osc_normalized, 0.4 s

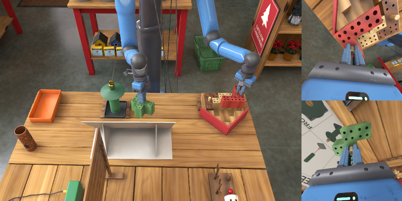R 470 -274 187, 21 -4 -98, -67 73 -17, 13. L 585 256 153, 0 0 -100, -90 -43 0, 13. Base. Camera 1309 -553 1201, -61 24 -76, 37 93 0

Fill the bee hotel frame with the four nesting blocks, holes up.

[0.000, 0.000, 0.000, 0.000, 0.000, 0.000, 1.00, 0.002, 0.011, -0.032, 0.000, 0.000, 0.000, 1.00, 0.000, 0.000, 0.000]
